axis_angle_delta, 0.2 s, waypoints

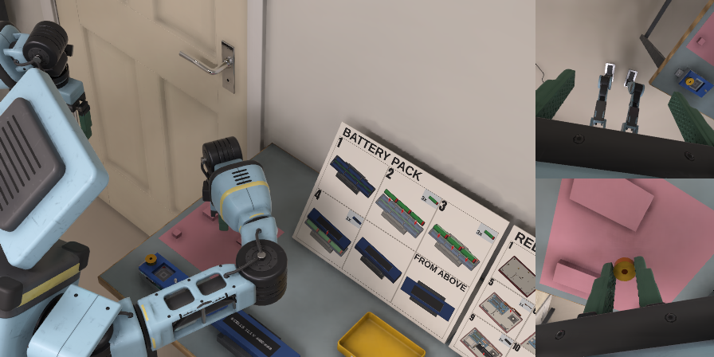R 570 -259 901, 0 0 -100, -93 -37 0, 23. L 466 60 1155, 0 0 -100, 0 -100 0, 110. Base. Camera -590 -871 2437, 63 27 -73, 42 -91 2

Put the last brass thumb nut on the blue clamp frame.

right position: -1.2 0.2 1.2; rotation: 0.00 0.00 1.00 9.2; gripper: 1.9
left position: 0.0 0.0 0.0
